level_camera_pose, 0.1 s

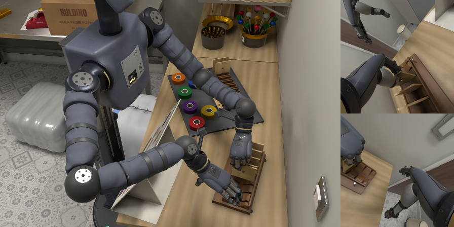R 115 959 618, 0 100 0, 92 0 -38, 96, tips 15 -23 117, 21 117 118, 4 118 119, -12 118 115, -28 114 95. L 211 1030 777, 16 99 -7, 39 0 92, 0, tips 15 -38 124, 24 -53 125, 6 -53 125, -10 -43 56, -22 -41 51. Base. Camera 1170, -3 69 72, 100 4 0
R529740404500600500592500462096t500500500i500500500m500500500r500500500l500500500 L553758444516599493539500592000t500500500i500500500m500500500r500500500l500500500 B500500500

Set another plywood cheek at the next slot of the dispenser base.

R529740405i500499500l499501499 L553758444516598490540503592000t500487495i498506498m500507497l501500501
